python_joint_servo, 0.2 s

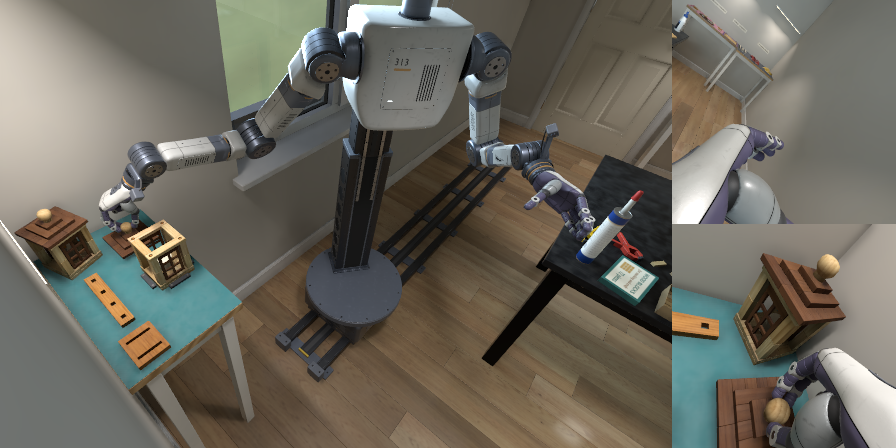R joints -20 28 65 87 11 -70 33, 159 -776 63, 1 0 -100, 2 -100 0, 21, tips 14 27 124, 24 63 125, 6 63 124, -9 40 58, -21 40 53. L joints -7 23 -1 134 11 -40 99, 528 207 319, 69 -71 -13, -72 -69 -1, 96, tips 15 12 123, 21 -106 124, 4 -106 125, -13 -107 122, -28 -104 102. Torso joints 802. Base. Camera 971 -423 815, -68 21 -70, 22 97 8
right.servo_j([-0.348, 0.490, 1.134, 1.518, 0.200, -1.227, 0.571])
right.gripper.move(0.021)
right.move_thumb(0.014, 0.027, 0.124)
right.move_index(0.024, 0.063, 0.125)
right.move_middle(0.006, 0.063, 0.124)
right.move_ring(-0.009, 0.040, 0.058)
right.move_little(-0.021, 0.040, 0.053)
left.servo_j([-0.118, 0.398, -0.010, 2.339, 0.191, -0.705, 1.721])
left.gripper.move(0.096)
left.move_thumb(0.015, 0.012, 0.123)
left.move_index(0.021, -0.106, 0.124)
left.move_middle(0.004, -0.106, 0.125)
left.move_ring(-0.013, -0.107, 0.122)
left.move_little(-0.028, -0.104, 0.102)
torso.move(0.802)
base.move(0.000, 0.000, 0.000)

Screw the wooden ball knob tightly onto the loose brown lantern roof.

right.servo_j([-0.134, 0.505, 1.084, 1.437, -0.193, -1.464, 1.000])
right.gripper.move(0.006)
right.move_thumb(0.016, 0.037, 0.122)
right.move_index(0.023, 0.058, 0.123)
right.move_middle(0.006, 0.060, 0.124)
right.move_ring(-0.009, 0.041, 0.058)
left.servo_j([-0.115, 0.396, -0.013, 2.340, 0.189, -0.707, 1.720])
